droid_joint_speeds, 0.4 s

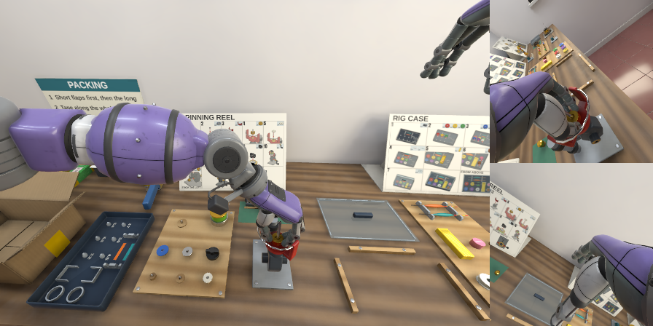R joints 137 58 -65 88 -100 100 -153, 530 -325 458, 0 0 -100, 100 0 0, 96, tips 15 -12 123, 21 106 124, 4 106 125, -13 107 122. L joints 126 29 -104 108 106 -43 -20, 422 -51 161, 0 1 -100, 3 100 1, 18, tips 15 -31 124, 24 -63 125, 6 -64 125, -10 -43 56. Torso joints 417. Base. Head 3 34. Camera 179 5 516, 82 4 -56, 5 -100 0

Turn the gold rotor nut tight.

[0.00, 0.00, 0.00, 0.01, 0.00, 0.00, 0.01, 0.00, 0.000, 0.000, 0.000, 0.000, 0.000, 0.000, 0.000, 0.000, 0.000, 0.000, 0.000, 0.000, -0.36, -0.28, 0.44, -0.64, 0.56, -0.98, -1.62, 0.97, 0.003, 0.019, 0.006, 0.002, -0.011, 0.004, 0.000, -0.008, 0.003, 0.000, 0.000, 0.000, 0.001, 0.000, 0.000, 0.000, 0.00, 0.00]
